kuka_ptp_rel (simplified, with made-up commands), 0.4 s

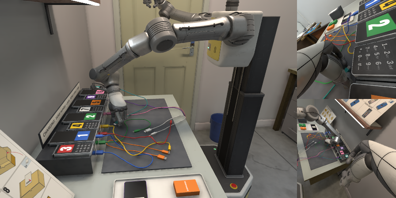R joints 81 68 -27 102 -72 93 -160, 478 -170 519, -13 12 -98, 72 69 0, 12, tips 16 31 122, 18 71 124, 7 47 80, -11 44 71. L joints 84 39 -118 54 -83 86 -27, 657 354 11, 4 8 -100, 53 -85 -5, 14, tips 16 -29 122, 18 -72 124, 6 -47 80, -11 -43 71. Torso joints 770. Base. Camera 516 1117 487, -1 -91 -41, -100 1 0

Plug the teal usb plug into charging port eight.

R: GRIP(11.9)
L: PTP_REL {A1 -1.81, A2 -1.82, A3 1.60, A4 -5.80, A5 4.48, A6 4.27, A7 4.25}
L: GRIP(13.5)
